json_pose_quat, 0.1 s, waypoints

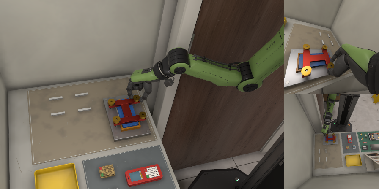R 526 -232 881, 9 13 -99, 90 -44 2, 11, tips 14 29 124, 17 66 126, 7 45 62, -10 43 55. Base. Camera 670 477 1706, -15 -65 -74, -99 10 11
{"arm": {"position": [0.526, -0.232, 0.881], "rotation": [0.031, -0.846, -0.528, -0.071], "gripper": 0.011, "thumb": [0.014, 0.029, 0.124], "index": [0.017, 0.066, 0.126], "middle": [0.007, 0.045, 0.062], "ring": [-0.010, 0.043, 0.055]}, "base": [0.000, 0.000, 0.000]}

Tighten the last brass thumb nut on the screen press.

{"arm": {"position": [0.525, -0.233, 0.882], "rotation": [-0.021, -0.771, -0.637, 0.010], "gripper": 0.015, "thumb": [0.013, 0.025, 0.124], "index": [0.017, 0.068, 0.126]}}
